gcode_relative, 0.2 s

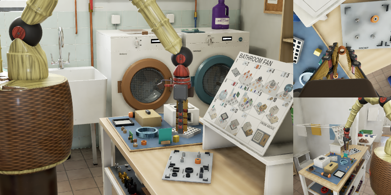R 448 -473 105, 1 0 -100, -77 -64 -1, 19. Base. Camera -640 -1631 616, 60 76 -24, 78 -62 0

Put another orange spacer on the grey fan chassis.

G91 G1 X-30.5 Y-30.1 Z-12.6 A0.0 B0.0 C0.0 S10.2
